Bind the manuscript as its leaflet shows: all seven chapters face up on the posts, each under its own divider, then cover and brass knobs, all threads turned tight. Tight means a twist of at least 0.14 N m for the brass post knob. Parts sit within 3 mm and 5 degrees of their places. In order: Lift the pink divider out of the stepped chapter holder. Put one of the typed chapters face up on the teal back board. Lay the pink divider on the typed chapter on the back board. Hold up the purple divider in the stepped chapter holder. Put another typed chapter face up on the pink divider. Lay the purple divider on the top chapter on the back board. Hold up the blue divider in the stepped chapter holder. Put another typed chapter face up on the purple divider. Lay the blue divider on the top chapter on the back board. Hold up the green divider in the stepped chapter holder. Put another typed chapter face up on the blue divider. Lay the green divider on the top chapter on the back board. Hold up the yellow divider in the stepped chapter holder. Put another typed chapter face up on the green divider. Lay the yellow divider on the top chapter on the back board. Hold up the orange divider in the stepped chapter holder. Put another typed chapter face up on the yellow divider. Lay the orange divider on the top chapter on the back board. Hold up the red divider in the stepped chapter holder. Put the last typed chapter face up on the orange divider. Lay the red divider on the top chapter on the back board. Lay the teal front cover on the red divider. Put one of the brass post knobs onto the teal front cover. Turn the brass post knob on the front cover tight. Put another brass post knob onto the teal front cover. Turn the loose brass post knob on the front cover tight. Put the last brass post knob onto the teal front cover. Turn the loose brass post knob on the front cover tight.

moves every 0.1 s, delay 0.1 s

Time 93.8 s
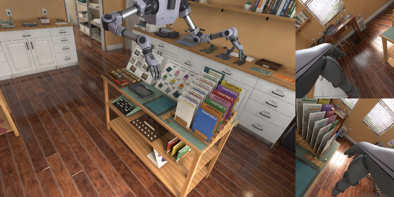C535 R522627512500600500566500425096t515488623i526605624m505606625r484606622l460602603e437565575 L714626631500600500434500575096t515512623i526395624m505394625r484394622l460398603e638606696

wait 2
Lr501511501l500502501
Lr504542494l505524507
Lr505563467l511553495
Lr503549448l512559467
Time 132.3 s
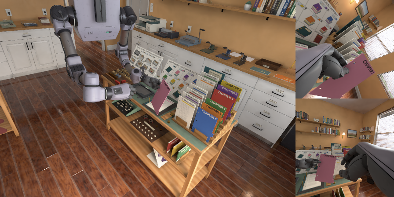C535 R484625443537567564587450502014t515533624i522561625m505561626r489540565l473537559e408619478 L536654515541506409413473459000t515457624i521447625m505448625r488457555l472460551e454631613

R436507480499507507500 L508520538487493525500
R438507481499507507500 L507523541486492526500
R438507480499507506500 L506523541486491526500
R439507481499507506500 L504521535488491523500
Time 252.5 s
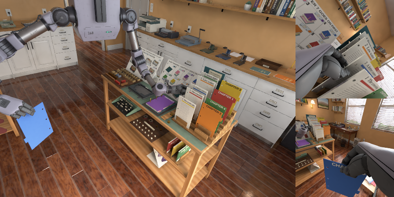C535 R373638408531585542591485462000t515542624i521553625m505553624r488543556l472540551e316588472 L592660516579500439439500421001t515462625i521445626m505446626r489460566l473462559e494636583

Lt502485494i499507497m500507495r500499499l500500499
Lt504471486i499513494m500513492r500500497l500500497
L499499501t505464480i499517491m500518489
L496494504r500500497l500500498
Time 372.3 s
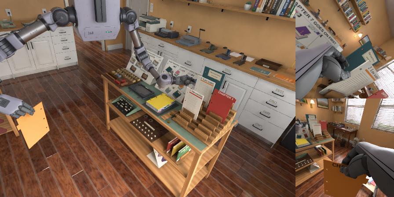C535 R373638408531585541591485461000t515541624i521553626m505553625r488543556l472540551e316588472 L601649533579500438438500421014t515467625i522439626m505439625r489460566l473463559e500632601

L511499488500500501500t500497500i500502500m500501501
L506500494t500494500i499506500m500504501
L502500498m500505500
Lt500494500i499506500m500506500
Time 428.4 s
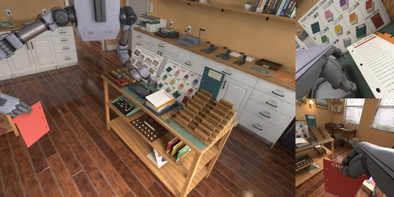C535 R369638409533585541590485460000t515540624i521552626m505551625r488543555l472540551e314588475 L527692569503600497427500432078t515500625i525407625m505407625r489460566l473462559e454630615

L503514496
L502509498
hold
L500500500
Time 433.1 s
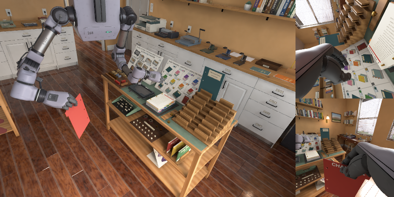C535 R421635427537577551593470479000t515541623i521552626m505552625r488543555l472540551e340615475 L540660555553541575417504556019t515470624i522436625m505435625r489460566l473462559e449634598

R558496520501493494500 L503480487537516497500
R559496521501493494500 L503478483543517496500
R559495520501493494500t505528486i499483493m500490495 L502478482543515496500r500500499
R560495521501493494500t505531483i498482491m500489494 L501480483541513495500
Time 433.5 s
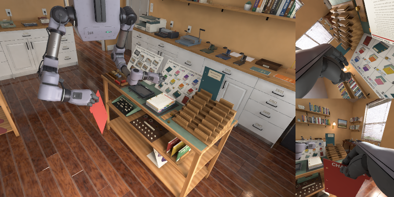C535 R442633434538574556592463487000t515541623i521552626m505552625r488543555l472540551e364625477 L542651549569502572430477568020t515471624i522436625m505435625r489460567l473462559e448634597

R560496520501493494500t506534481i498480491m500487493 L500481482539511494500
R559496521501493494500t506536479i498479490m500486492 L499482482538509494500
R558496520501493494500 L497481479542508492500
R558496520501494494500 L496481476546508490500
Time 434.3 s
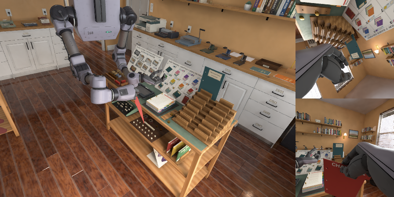C535 R496629452536564567585447505000t515541623i521552626m505551625r488543555l472540551e412619483 L539633528571430502431431519021t515471624i522436625m505435625r489460566l473462559e451635597

R553496518501495495500 L491491473545502485500
R545497515500496496500 L490492472545501484500
R534498511500497496500 L490495475540501485500
R525498508500497497500 L490498477536500485500
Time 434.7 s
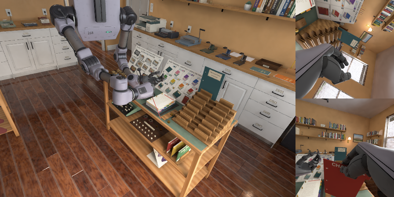C535 R517628459535561571580441511000t515541623i521552626m505551625r488543555l472540551e428606481 L534629515554430454417448481021t515471624i522436625m505435625r489460566l473462559e453635598

R513499503 L490500477537499483500
L488502473542498480500
R500501499t506533482i498480491m500488494 L486505472546498477500
Rt504526487i499484493m500492496 L485507471548497474500
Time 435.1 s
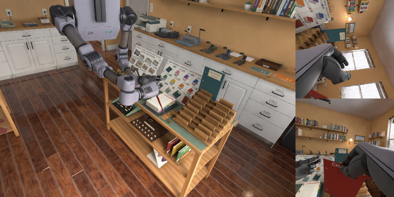C535 R522627461534560572579440513000t515541623i521552626m505551625r488543555l472540551e433598477 L528630503540453421409488461021t515471624i522436625m505435625r489460566l473462559e456636600

L487509473546497473500
R500500499 L488509476540497475500
L490507482530498481500
L494504489518499489500
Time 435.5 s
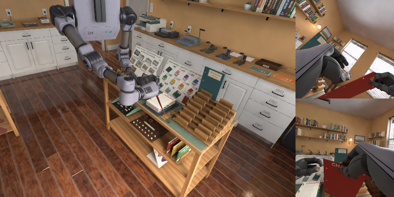C535 R522627461535560572579440513000t515541623i521552626m505551625r488543555l472540551e433598477 L522636492534495406417546467021t515471624i522436625m505435625r489460566l473462559e458636601

L497502495509500495500
hold
L500500500
L500500500500500500500
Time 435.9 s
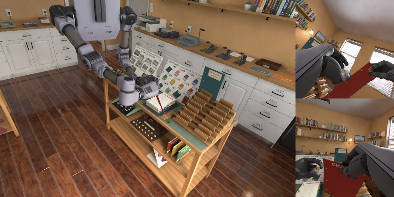C535 R522627461535560572579440513000t515541623i521552626m505551626r488543555l472540551e433598477 L521637490535503406421555473021t515471624i522436625m505435625r489460566l473462559e458636601

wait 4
R501500500
hold
hold
hold
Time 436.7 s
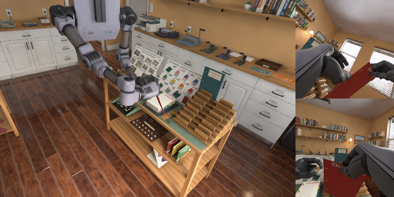C535 R522628461535560572579440513000t515541623i521552626m505551626r488543555l472540551e433597477 L521637490535503406421555473021t515471624i522436625m505435625r489460566l473462559e458636601

L500501494501498505500
L500501487501496510500
L500502481501496511500
L503503478502496510500
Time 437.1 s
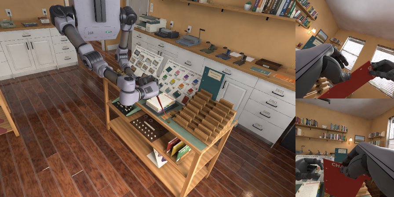C535 R522627461535560572579440513000t515541623i521552626m505552626r488543555l472540551e433597477 L521637488537507407418550471021t515471624i522436625m505435625r489460566l473462559e455636597

L505503481
L504502485t500498500i500502500m500502500
L503502492t500495500i499506500m500505500
Lm500505500
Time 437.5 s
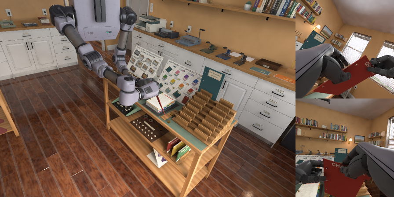C535 R522627460535560572579440513000t515541623i521552626m505552626r488543555l472540551e433597477 L523639480539511409415543469020t515471624i522436626m505436625r489460566l473462559e452637588

L500500500t500495500i499506500m500505500
Lt500496500i499506500m500505500
Lt500496500i499506500m500505500
Lt500495500i499506500m500506500
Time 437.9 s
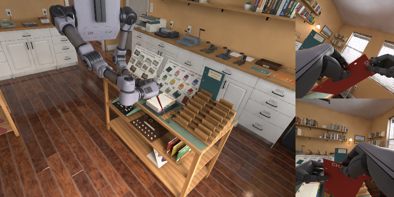C535 R522627461535560572579440513000t515541623i521552626m505552626r488543555l472540551e433597477 L523639479539512409415543469007t515465624i521443626m505442626r489460566l473462559e453637587

Lt500495500m500506500
Lt500495500
Lt501492497i499506498m500503498
Lt503478490i499513494m500509493r500500498l500500498
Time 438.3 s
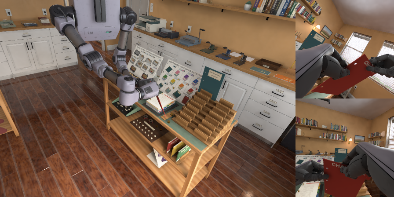C535 R522627460535560572579440513000t515541623i521552626m505551625r488543555l472540551e433597477 L523639479539512409415543469000t515461625i521448626m505448626r489460566l473462559e453637588

Lt505467482i498520491m500515490r500500497
Lt505465480i498521490m500516490r500500497l500500497
Lm500516490r500500497
Rt503520492i499488495m500493497 Lr500500497l500500498
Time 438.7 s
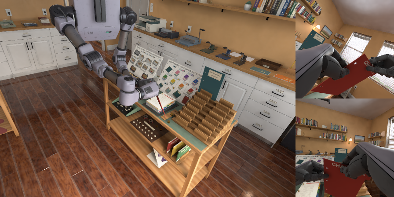C535 R522628461535560572579440513000t515541623i521552626m505551625r488543555l472540551e433597477 L523639479539512409415543469000t515459624i521449626m505449625r489460563l473462557e453637587

Rt501507498i500496499m500498499 Li498522489r500500497l500500498
Rt500500499i500501500m500501500 Lt506467481r500499497l500500498
Rt500500499
Rt500500499i500501500m500501500 Lr500499498l500499498
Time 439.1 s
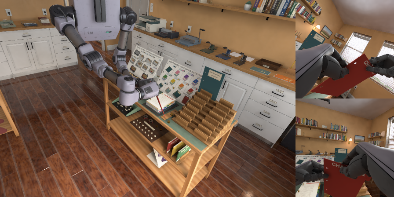C535 R522627461535560572579440513000t515539624i521553627m505552626r488543555l472540551e433597477 L523639479539512409415543469000t515458624i521449626m505449625r489460559l473462554e453637588

Ri500505501m500502500
Rt500500499i501507501m500504500 Lr500499498l500499498
Rt500496500i501512499m500508500r500499503l500499502
Rt500493500i501514498r500499505l501498505
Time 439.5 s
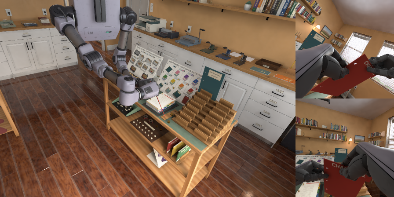C535 R522627461535560572579440513002t515537624i521553626m505554625r488543555l472540551e433597477 L523639479539512409415543469000t515459624i521449626m505449625r488458557l473461552e453637588

Rt500495501i501508498r500499505l501497506 Lr500499499l500499499
Rt500499501i500501500r500499506l500498505
Rr500499505l500500504
Ri500497500r500499504l500500502
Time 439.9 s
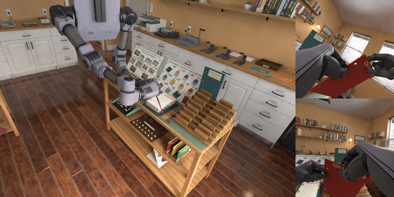C535 R522627461535560572579440513017t515531624i522565625m505561626r488541562l473537557e433597477 L523639479539512409415543469000t515459624i521449626m505449624r488457555l472460551e453637587

Rt500501500
R500499499 L500500501
R497495494 L500503506
R494490488 L501507513499500502500
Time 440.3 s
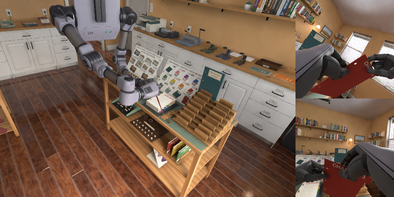C535 R522627460535560572579440513014t515532625i522562625m505561626r489540565l473537559e433597477 L523639479539512409415543469000t515459624i521449626m505449624r488457555l472460551e453637588

R487487482500501501500 L505512524496499508500
R478488479500502502500l500500501 L510515534492499516500
R462495479499504503500 L515519545488498524500
R449502481499506504500 L518521551485497530500
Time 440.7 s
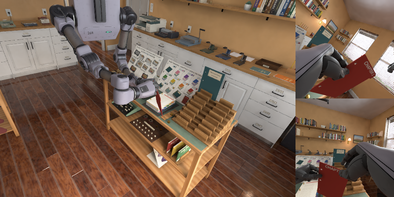C535 R515622452535561571580441511014t515532625i522562625m505561626r489540566l473537559e429599475 L526644491538511408410527466000t515459624i521449626m505449624r488457555l472460551e453636595

R440506482499507506500 L518523553483495532500
R437507481500507506500 L516522550484494531500m500515491
R437507481500507506500 L512519540486495526500
R437508481499507506500 L509516532489495521500
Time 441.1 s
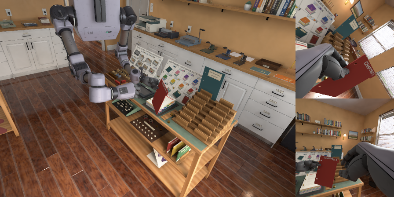C535 R490625445537565566585448503014t515532625i522562625m505561626r489540566l473537560e413616478 L534653512539508408411478461000t515459624i521449626m505449624r488457555l472460551e454632611

R437507481499507507500 L509517533489494521500
R437507481499507507500 L508519537488493523500
R438507482499507506500 L508522540487492525500
R438507481499508506500 L507523540486491526500
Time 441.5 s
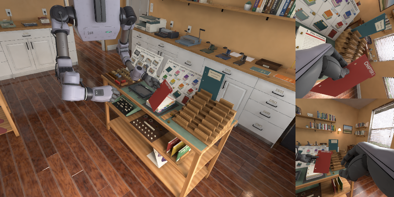C535 R463628437538570560590456495014t515532625i522562625m505561626r489540566l473537560e390624477 L538660526543506410426445461000t515459623i521449626m505449624r488457555l472460551e456627621

R438507481500508506500 L505521534488491522500
R439507481500507506500 L504518529490492519500
R439507481499507506500 L503521532490490522500
R438507481498507506500 L503525540487488526500
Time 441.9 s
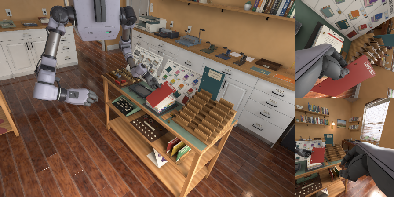C535 R437630429538574555592464485014t515532625i522562625m505561626r489540566l473537560e363622474 L540669540551506414453419466000t515459624i521449626m505449624r488457555l472460551e460621632

R438507482499508507500 L501530545486486529500
R439507482499508506500 L501532545486485530500
R439507480499507506500 L500531539488486527500
R437507480499507507500 L499529531491488522500
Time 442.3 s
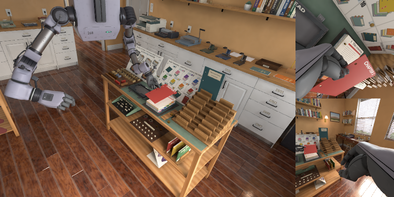C535 R411634422537579549593472475014t515532625i522562625m505561626r489540566l473537560e337612474 L542682559563515424497402478000t515459624i521449626m505449624r488457555l472460551e467613643

R439507481499508506500 L499525517495493512500
R439506481499508506500 L500522507498497505500
R442506482499507506500 L500516502
R450505484498506506500 L500509500
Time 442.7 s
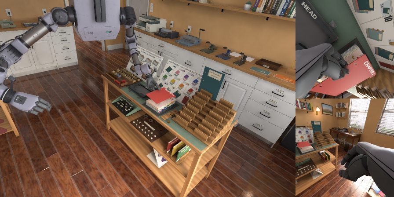C535 R388636415535582545592479466014t515532625i522562625m505561626r489540566l473537560e320597475 L542691566567521428514402485000t515459623i521449626m505449624r488457555l472460551e471611645

R462505489499505504500 L500504501
R474503493500503503500 L500501500
R486502496
hold
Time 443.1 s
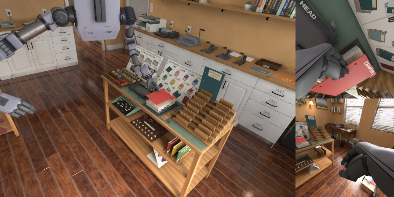C535 R370638410533585541590485459014t515532625i522562625m505561626r489540566l473537560e314588475 L541694566567521429515402485000t515459623i521449626m505449624r488457555l472460551e470612644

Lt507466481i498522489m500515492
hold
L500501500
L499505501502498501500
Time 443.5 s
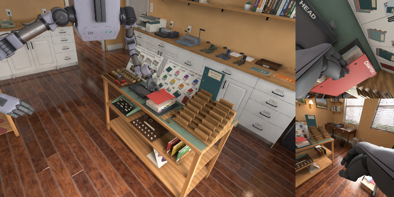C535 R369638410533585541590485459014t515532625i522562625m505561626r489540566l473537560e314588475 L542694566567521429515402485000t515459624i521449626m505449625r488457555l472460551e470612643

L498509502504496502500
L497509502505497503500
L497507502506498505500
L498505503505500505500
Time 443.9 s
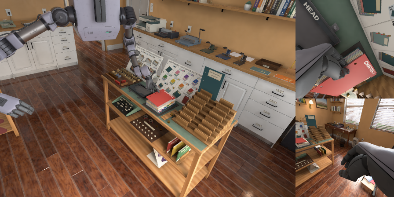C535 R369638409533585541590485459014t515532625i522562625m505561626r489540566l473537560e314588475 L541697567569527432518404480000t515459624i521449626m505449625r488457555l472460551e468614641

L497504502504500505500t505474487i499517492m500511494
L498503502503500503500t502491497i500506498m500504498
L499501500t500501500i500499500m500500499
Lm500499500
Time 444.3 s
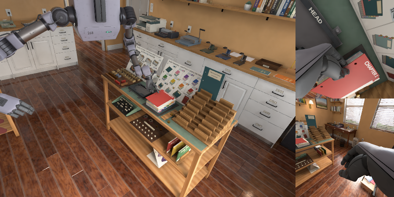C535 R370638410533585541590485460014t515532625i522562625m505561626r489540566l473537560e314588475 L540699567567534434523406475000t515460624i521449626m505449625r488457555l472460551e468615641

Li500499500m500499500
Lt500500499i500499500m500499500
Lt500502500i500497500m500497500
Lt500506500i501493500m500493500r500501503l500501502
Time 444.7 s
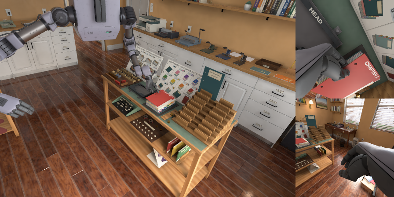C535 R370638410533585541590485459014t515532625i522562625m505561626r489540566l473537560e314588475 L540699567567534434523406475000t515462624i521447626m505447625r488457555l472460551e468615641

Lt500506500i501493500m500494500r500503506l501502505
Lt500505500r500502507l501502506
Lt500501500r500501506l500501505
Lt500498500r500500504l500500504
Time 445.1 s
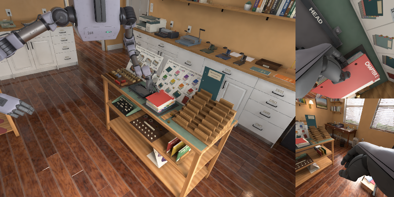C535 R369638410533585541590485459014t515532625i522562625m505561626r489540566l473537560e314588475 L540699567567534434524406475013t515468624i522440626m505441625r489460562l473462556e468615641

L499500501i500500499r500500503
L496500505
L492500509
L488499512
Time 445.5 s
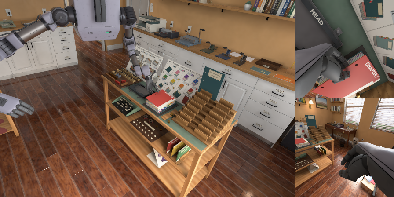C535 R369638409533585541590485459014t515532625i522562625m505561626r489540566l473537560e314588475 L539699569567534434524406475011t515466624i522440625m505440625r489460566l473462559e468614641

L488496512t500503500i500497500m500497500
L490487509500498501500t500506500i501494500m500493500
L494479504498494502500t500509500i501491500m500491500
L495480499495484504500t500511500i501490500m500490500
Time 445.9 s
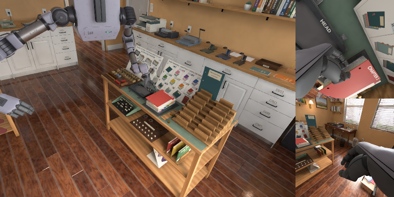C535 R369638410533585541590485459014t515532625i522562625m505561626r489540566l473537560e314588475 L534695573568535436525406476020t515470624i522436625m505436625r489460566l473462559e465610645

L494488496492473507500t500511500i501489500m500489500
L491492492488462510500t500511500i501489500m500489500
L491492491485455511500t500511500i501489500m500489500
L491492492484453511500t500512500i501489500m500489500
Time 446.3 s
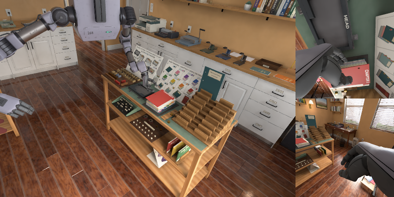C535 R369638409533585541590485459014t515532625i522562625m505561626r489540566l473537560e314588475 L532690572586537465541409503047t515484624i523422625m505422625r489460566l473462559e459611644

L493492492484454510500t500512500i501490500m500489500
L494493492483454508500t500511500i501490500m500490500
L496493492482452507500
L498495493482451505500
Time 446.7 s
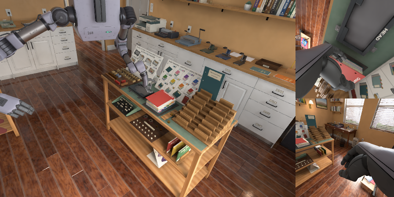C535 R370638410533585541590485459014t515532625i522562625m505561626r489540566l473537560e314588475 L529687571587548516534421551075t515498624i525408625m505408625r489460566l473462559e450618633

L500496494481449504500
L501498496480450503500
L503498497479450501500
L504499498479449499500
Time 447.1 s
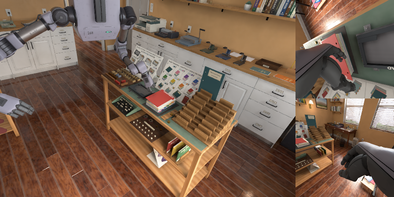C535 R369638409533585541590485459014t515532625i522562625m505561626r489540566l473537560e314588475 L528686571556563554488442580079t515500624i525407625m505407625r489460566l473462559e450624624

L504499499479450498500
L503500499479449496500
L503501500479450495500
L502502499479450493500
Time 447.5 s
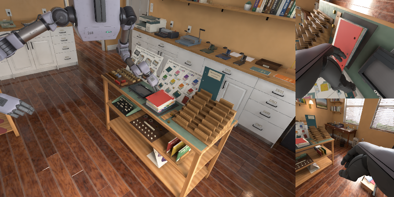C535 R370638410533585541590485459014t515532625i522562625m505561626r489540566l473537560e314588475 L528687570516579559431466564079t515500624i525407625m505407625r489460566l473462559e456627621

L500502500479451492500
L498503499480453491500
L496504499480454489500
L495505498480453487500
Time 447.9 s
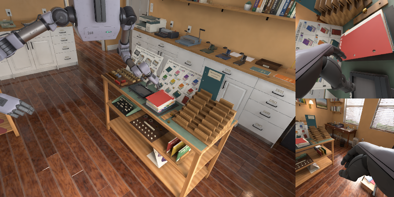C535 R369638410533585541590485459014t515532625i522562625m505561626r489540566l473537560e314588475 L527688569493592537402486517079t515500624i525407625m505407625r489460566l473462559e457628620

L494505498480453486500
L494505498481454486500
L494506497483457486500
L496509497487467489500
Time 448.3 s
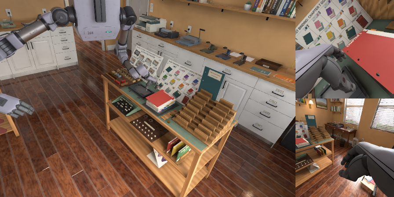C535 R369638410533585541590485459014t515532625i522562625m505561626r489540566l473537560e314588475 L525691567500600501416500446079t515500624i525407625m505407625r489460566l473462559e452629616

L499513496491478492500
L502514496496489496500
L503513496
L502509498
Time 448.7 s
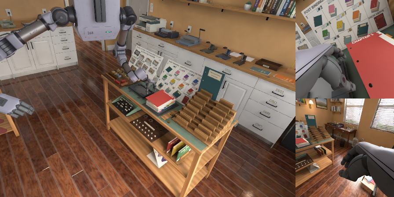C535 R369638410533585541590485459014t515532625i522562625m505561626r489540566l473537560e314588475 L525696565510599492434501425079t515500624i525407625m505407625r489460566l473462559e450631610

hold
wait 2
L501500499499500500500
L502500498
L503500496499500499500
